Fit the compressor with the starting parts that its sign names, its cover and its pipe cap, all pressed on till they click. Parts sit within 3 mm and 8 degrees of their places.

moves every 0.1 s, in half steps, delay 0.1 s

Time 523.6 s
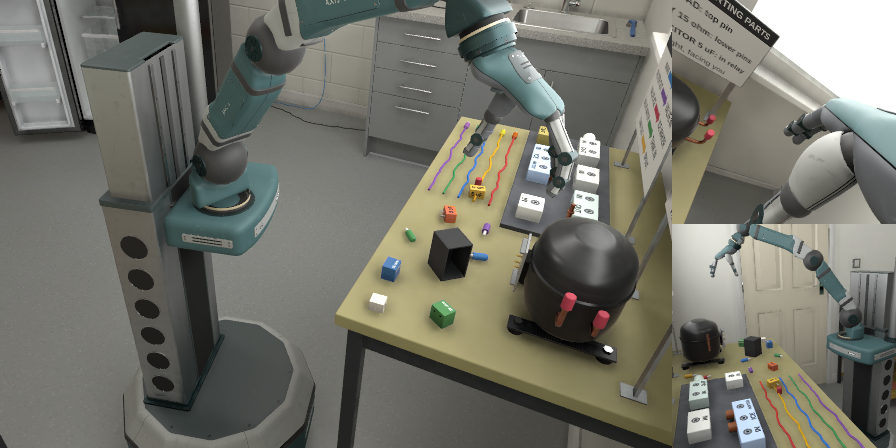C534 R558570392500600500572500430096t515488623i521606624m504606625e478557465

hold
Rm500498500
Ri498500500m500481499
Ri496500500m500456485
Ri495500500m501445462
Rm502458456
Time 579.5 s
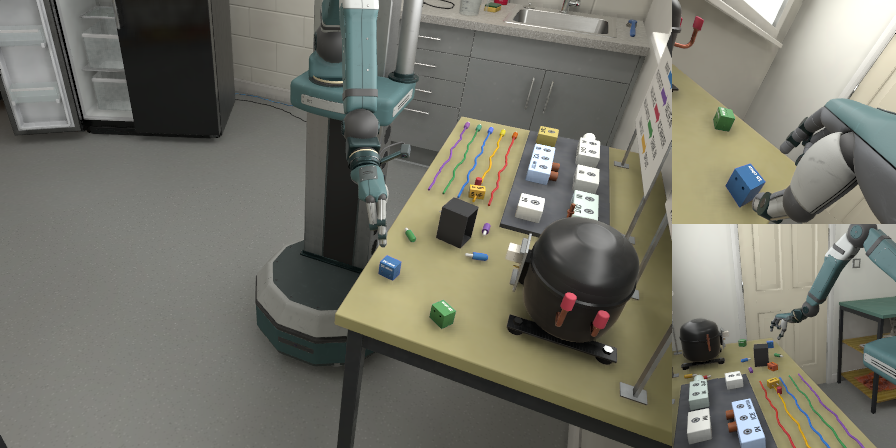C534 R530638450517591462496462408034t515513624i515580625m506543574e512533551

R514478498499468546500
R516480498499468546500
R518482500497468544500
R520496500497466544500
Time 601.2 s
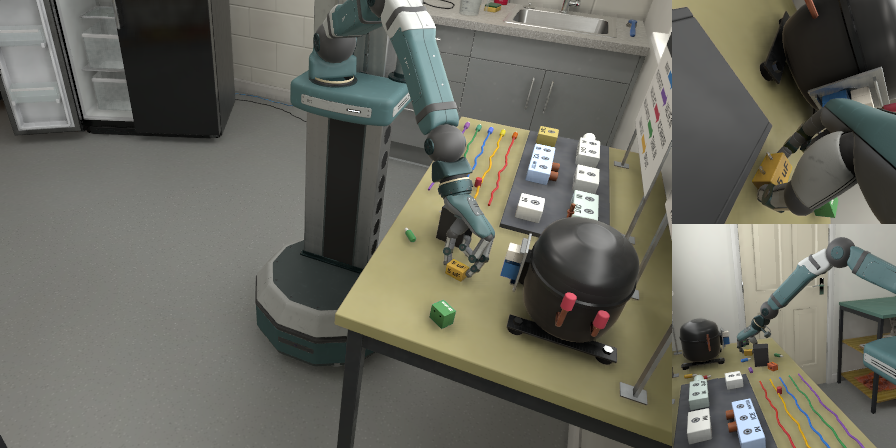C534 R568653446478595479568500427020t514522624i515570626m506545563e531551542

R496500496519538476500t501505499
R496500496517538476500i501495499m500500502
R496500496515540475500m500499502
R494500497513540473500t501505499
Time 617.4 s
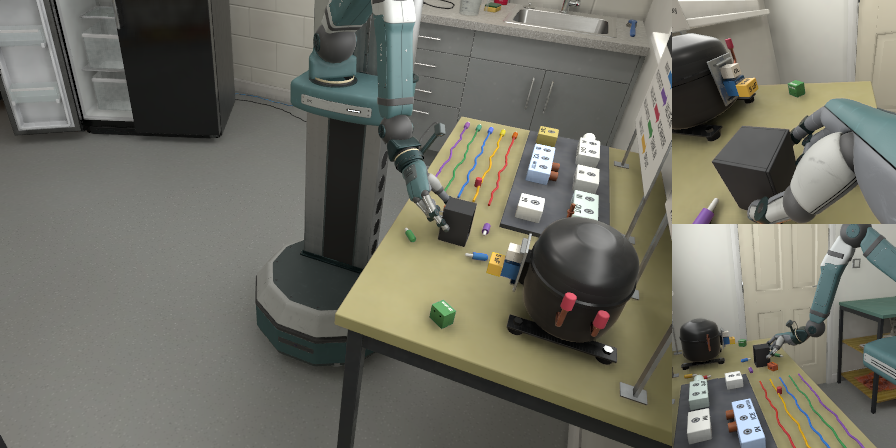C534 R568647479572562468460500409044t515507625i515587626m506544574e527535553

R500500500500500500500t500499500i500501500m500500501
Rt500503500i500497500m500500499
Rt500503500i500497500m500500501
hold
Rt500503500i500496500
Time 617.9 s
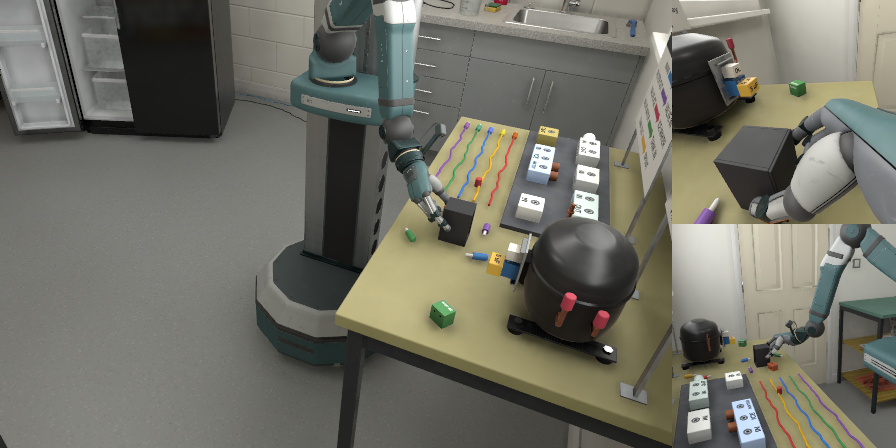C534 R568647479572562468460500408038t515510625i515583626m506544574e527535553

Rt500503500
Rt500503500i500496500
Rt500503500i500495500
Rt500503500
Rt500500499i500499500
Rt500503499i500497499m500500498
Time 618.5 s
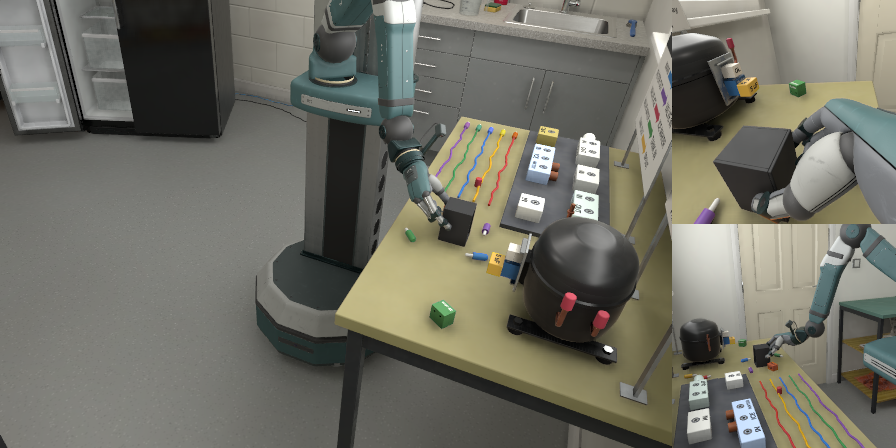C534 R568647479572562468460500409034t515512624i515579626m506544574e527535553

Rt500503500m500500497
R500500500500498502500t500505500i500495499m500500497
R502500500505494511500m500500497
R502500498508492519500m500500497
R500500500506492515500
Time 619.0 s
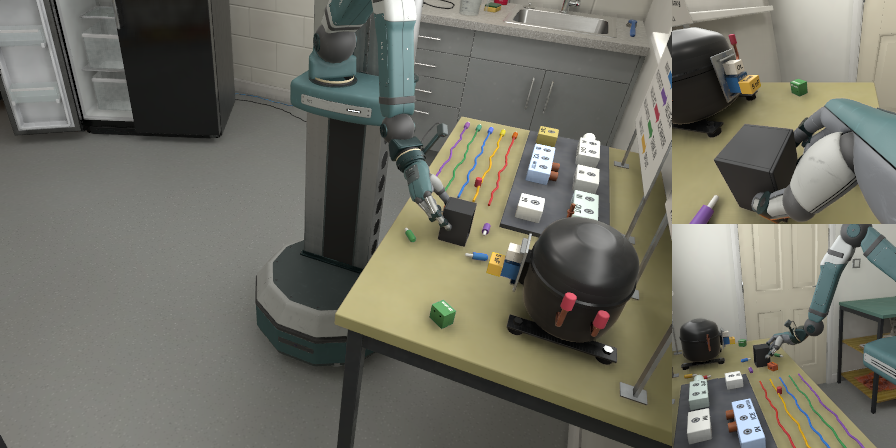C534 R568647479568568473463500407033t516513624i515578625m506544570e527534555

hold
R500500500
hold
Rt500507500i501493500
Rt500516498i501485498m500500499
Rt501526495i503475495m500500498
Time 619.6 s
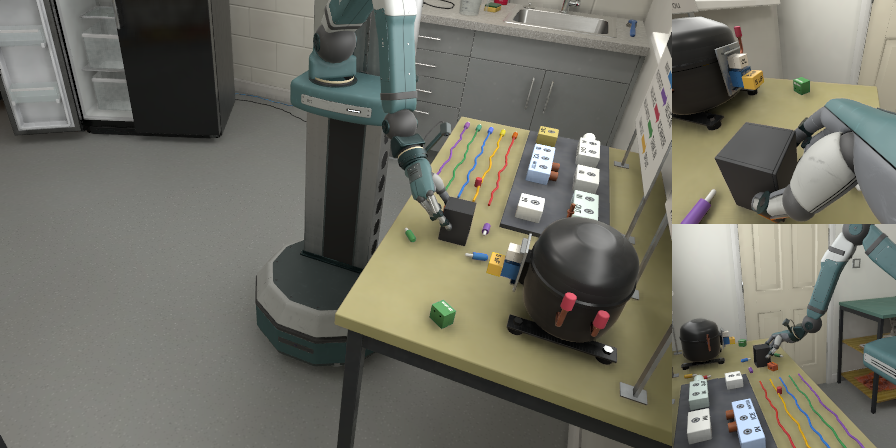C534 R568647479566570475464500407032t516514624i515577625m506544569e527533555

R500488500t501530493i503472492m500500497
R498474496t501531493i503471492m500500497
R492460479500504500500t502530493i503470492m500500497
R484456460500506500500t503530493
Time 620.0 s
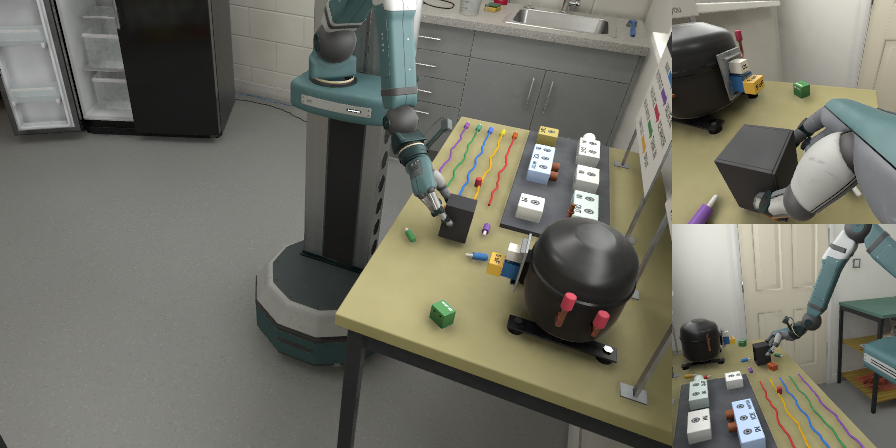C534 R567642477566570474463500407031t514515624i515577625m506544565e525530558

R477464437500508500500m500501498
R471476420500510500500
R468484412500512500500
R468486410498512498500
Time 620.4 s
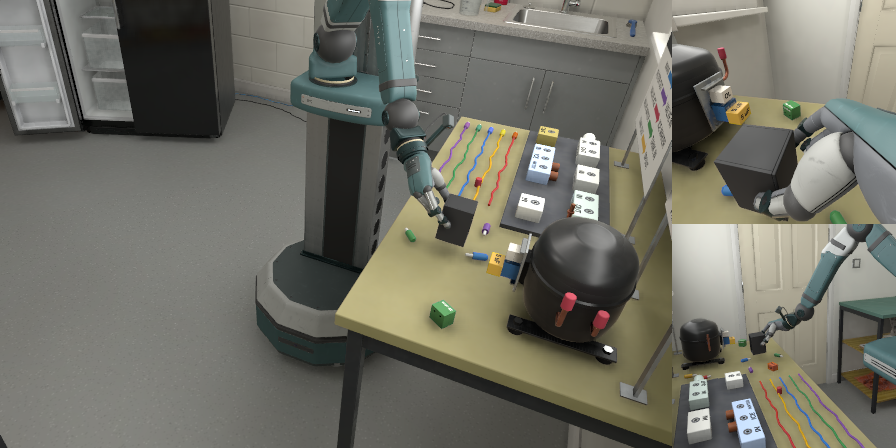C534 R562636461564570470457501410031t514515624i516577625m506545563e522532555

R471488412498510500500
R481490417500508500500
R500492432500504500500
R517494452498500500500
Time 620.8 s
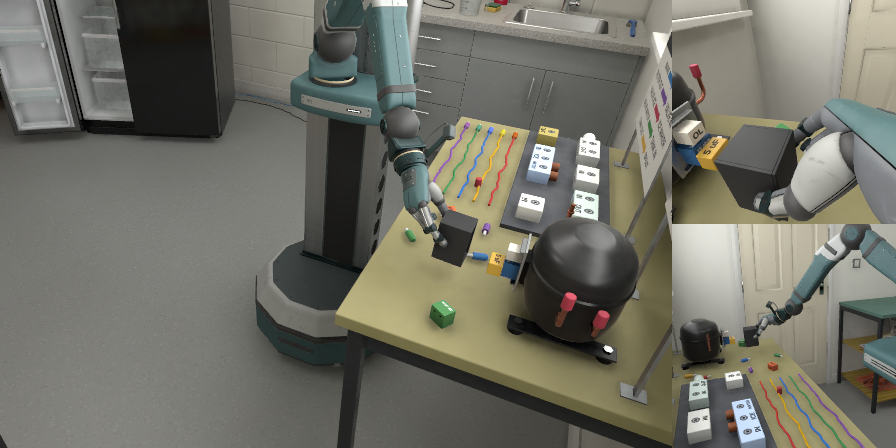C534 R559634444563570467452501412031t514515624i516577625m506545563e521538549

R523498472498498500500
R520498486500498500500t505530493m500500499
R511498495500498500500
hold
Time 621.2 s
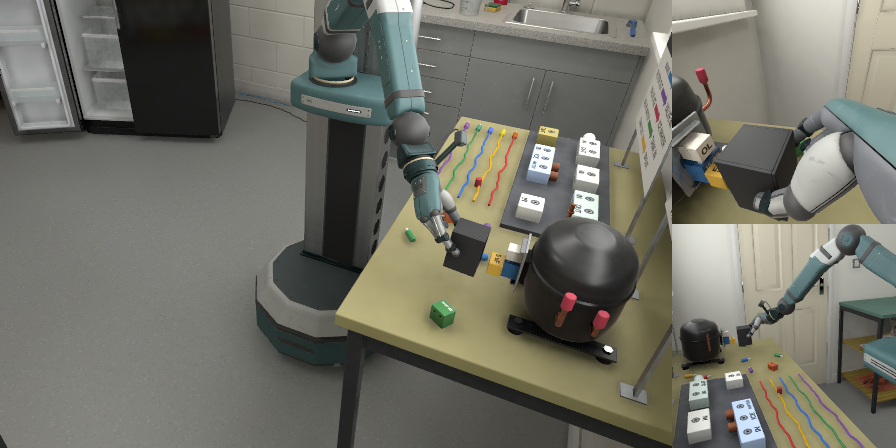C534 R563634440564570468454501411031t516515624i516577625m506545563e522541547

hold
hold
hold
R504500498498502496500
R508500497497502494500
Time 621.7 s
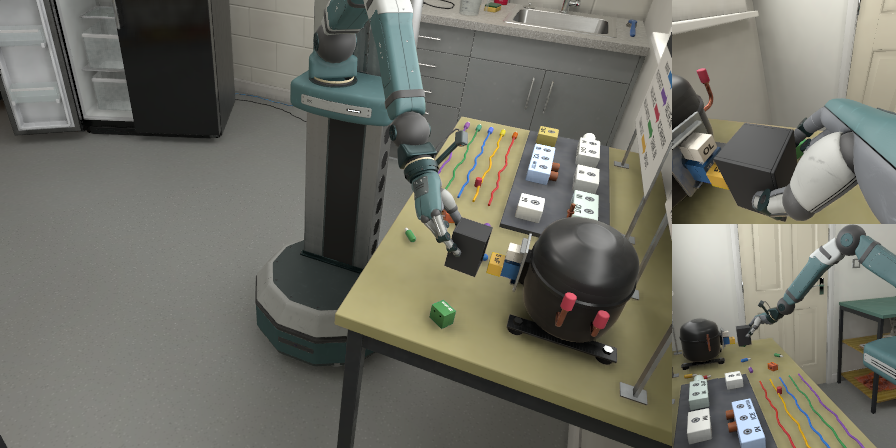C534 R563634440564569467454501411031t516515624i516577625m506545562e523541546

R513500495
R513498495
R515498494500498498500
R517500492
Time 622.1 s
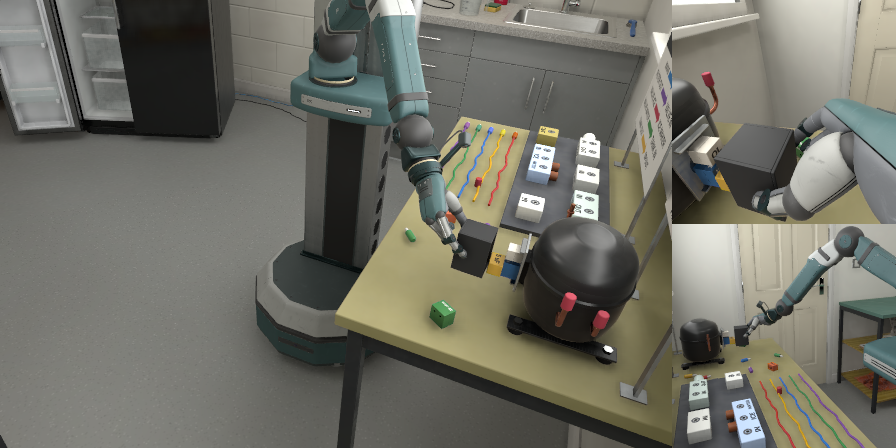C534 R566634439566567466454501411031t516515624i516577625m506545562e524542546

R521500488500498500500
R523500489500496500500
R525498489
R523498490500496500500
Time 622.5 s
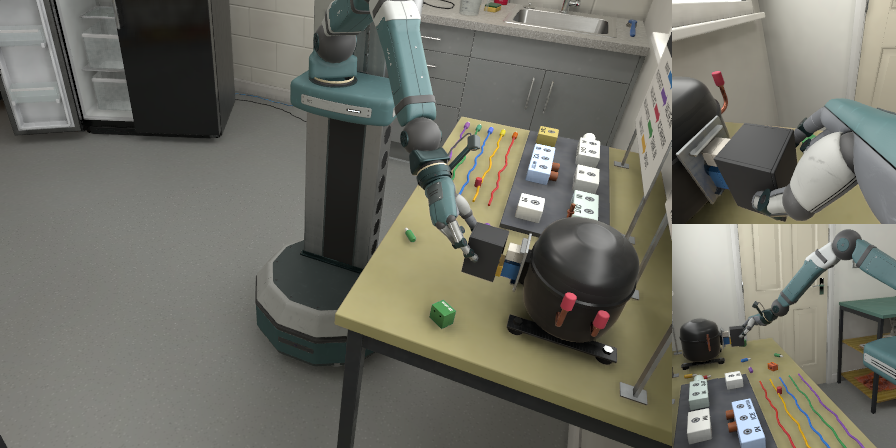C534 R571634436567567468456501410031t516515624i516577625m506545562e526545544

R519498490
R517500492
R513500493498498500500
R511498495
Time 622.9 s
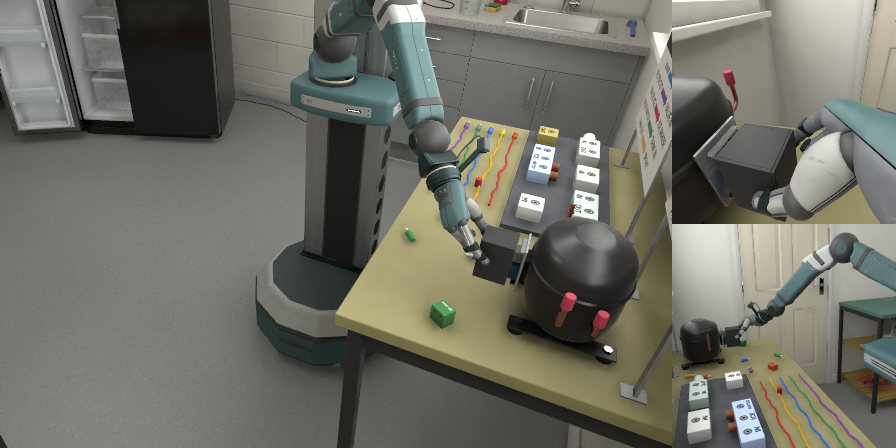C534 R575634434567567469457501410031t516515624i516577625m506545562e527547543

R508498497
R506500497
R506500497500500500500
R506498499
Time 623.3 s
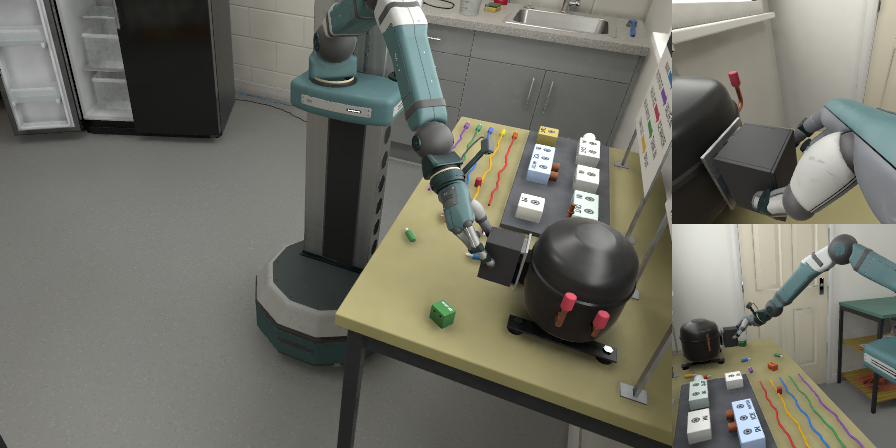C534 R577634433567567469458501409031t516515624i516577625m506545562e528548543

R504498500500500500500
hold
hold
hold
hold
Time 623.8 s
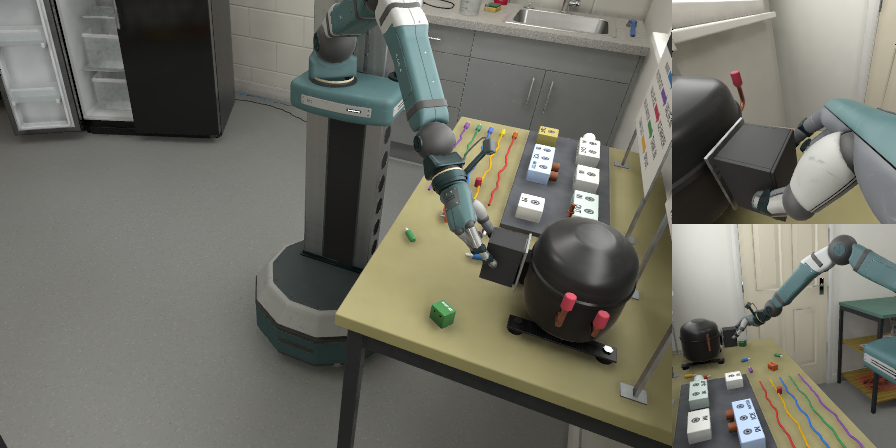C534 R577634433567567469458501409031t516515624i516577625m506545562e528548543

hold
R500498502
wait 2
R504498500
R508500499500500498500
R510500497
R512500497502500498500
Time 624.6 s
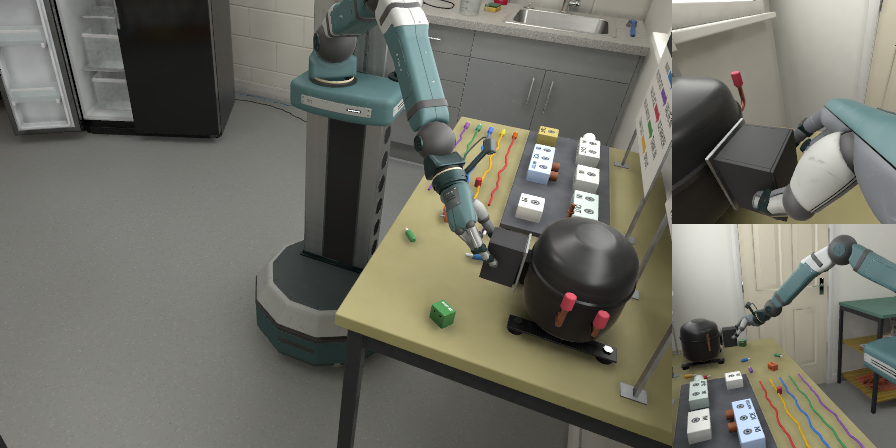C534 R578634433568567469458501409031t515515624i516577625m506545562e528549543

R517500496502500496500
R519500494502500496500
R523502492502500496500
R525502493t505529493
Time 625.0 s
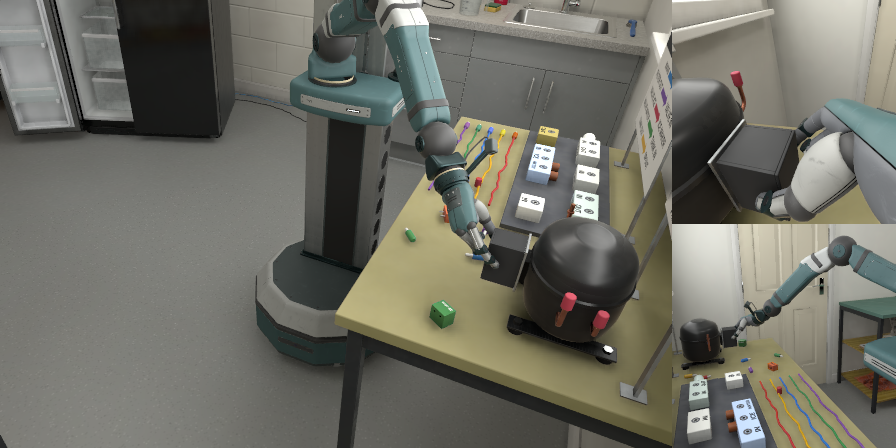C534 R578634432569566470457504410031t512516624i515577625m506545562e529549542

R525504493
R523504494
R516504498
R512504499498498502500
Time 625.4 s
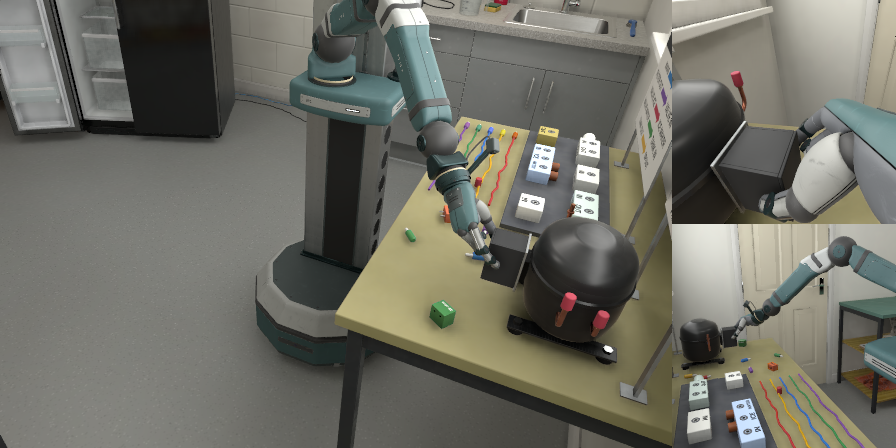C534 R579634432569566470456505410030t510516624i514578625m506545562e529549542

R508504501496496504500
R506504503
R504502502498498502500
hold
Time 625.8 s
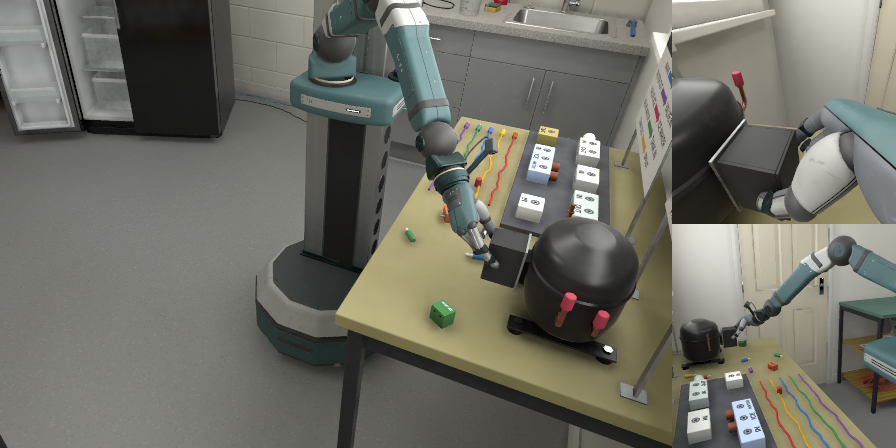C534 R578634433568567470457502410030t513516624i515578625m506545562e529549543

hold
R506502501t502522496i502476495
Rt501507499i501492499
R504500502t500499500i500501500
Rt500497500i500503500
Rt500495500i500504500
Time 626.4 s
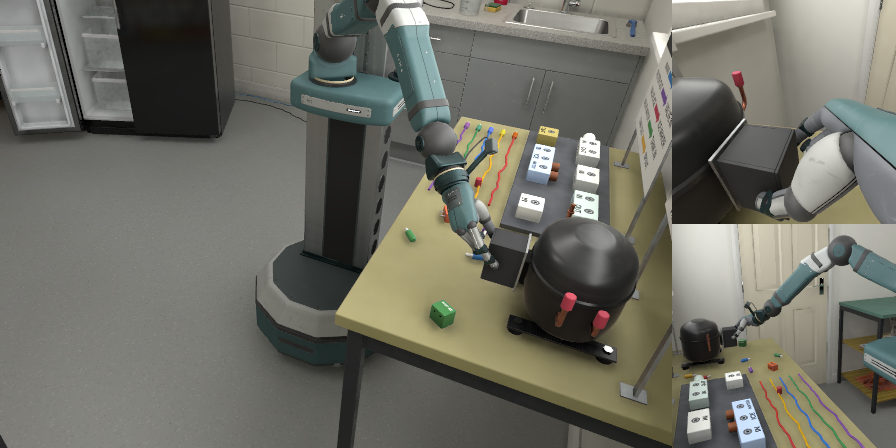C534 R578634433568567469458502409033t513515624i515580625m506545562e529549543

Rt501487500i500510500m500499505
R493498505t502491500i501511500m500499506
R483496508500502500500i501505500m500501507
R470494513500504500500t501500500i500499500m500500506
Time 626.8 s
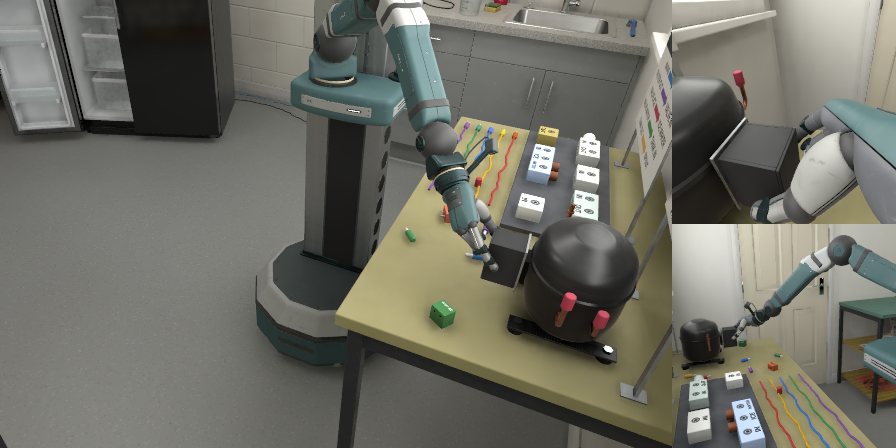C534 R578634434568567469457502410048t514505624i515591625m506544567e528547543

R464492516500504500500m500500505
R468492515500504500500m500499504
R477496511
R487498505500502500500
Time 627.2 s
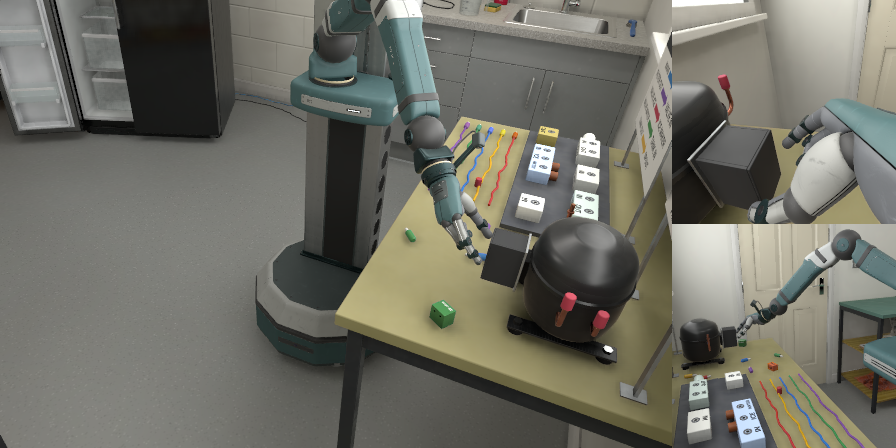C534 R571632436567567467455501411046t515505624i515589625m506544573e525543545

hold
hold
R500500502
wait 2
Rt500498500i501503500m500500504
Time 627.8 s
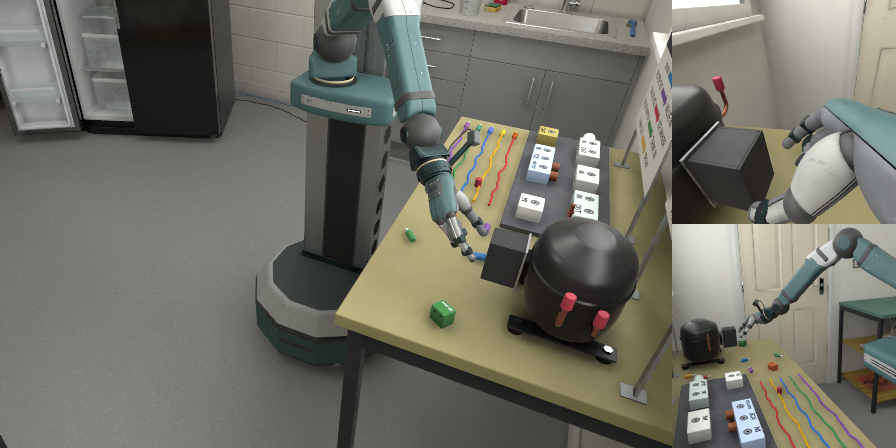C534 R570632437567567467454501411046t515505624i515589625m506543574e525543546

Rt500493501i504508501m499501521
Rt500487500i506514500m499522542
Rt501486499i506513499m500555545
Rt501490498i505508498m501554529
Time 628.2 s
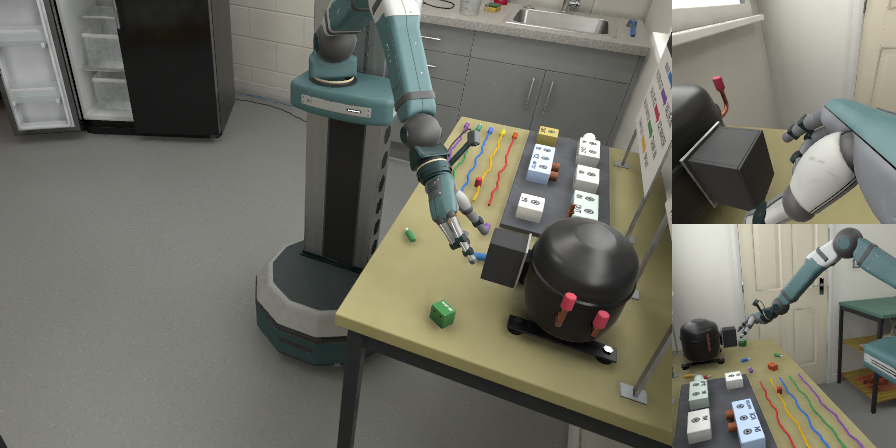C534 R570632437567567467454501411075t515493624i521602625m505563616e525543545

Rm501540510
Rm501519500
hold
hold
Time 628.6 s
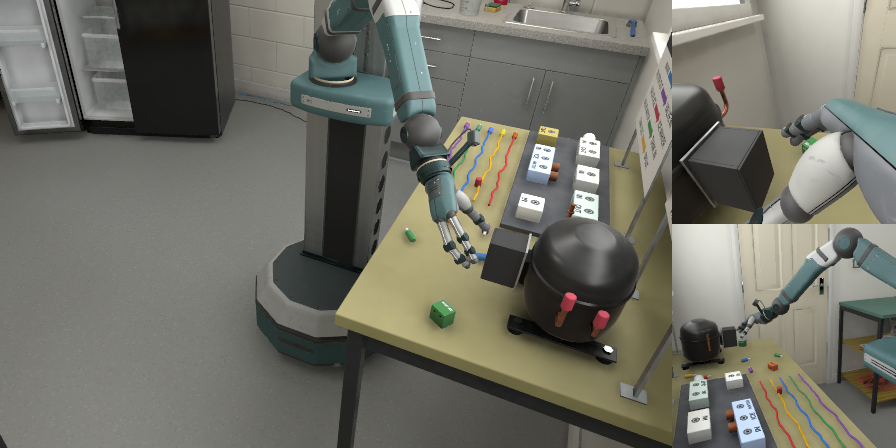C534 R570632437567567467454501411096t516488623i523602626m506605626e525543545

R497498524500496504500t500513502i501495500m500494500
R494496554501492512500t500518502i501490500m500488500
R491492580502486518500m500488500
R492492594501480524500t499512500m500489500
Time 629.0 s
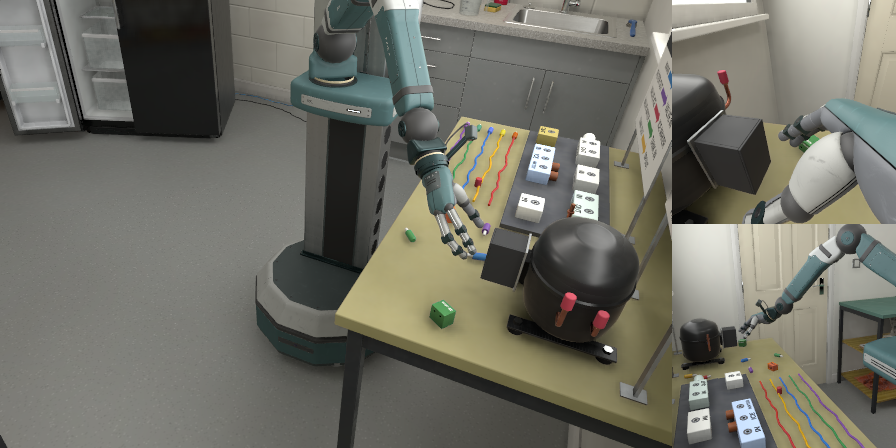C534 R568632447563572471460499409075t516503625i524592627m506595625e524537551

R491492600501478526500t499511500i500494499m500488500
R493492602501476526500t500512500i500490500m500488500
R497494602501474526500t500510500i500489500m500488500
R501496603503474527500t500502500i500489500m500493500
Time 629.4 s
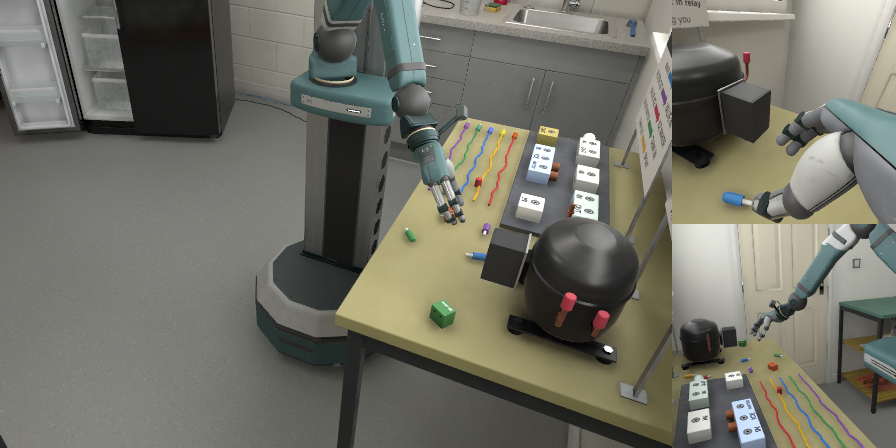C534 R566631469552583481476492403051t515516625i524583626m506581626e522526562

R509496604503472527500t500502500i500496500m500495500
R517496604501468526500t500502500i500495500m500496500
R525498601499466526500t500506499i500497499m500496499
R533500600501462524500t500502500i500497500m500498500
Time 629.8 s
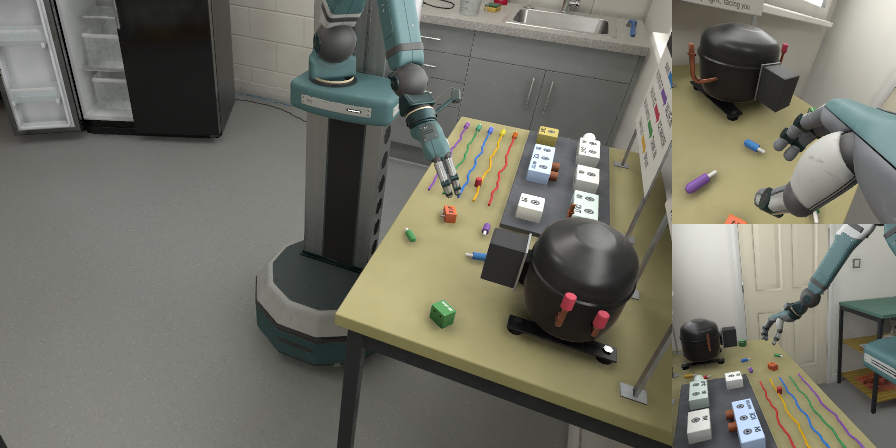C534 R568630491539592491500490401041t515519625i524576626m506575625e521518574

R546504598501460524500i500499500
R554504595499456524500
R563506589497454524500t500499500
R571506586498454522500
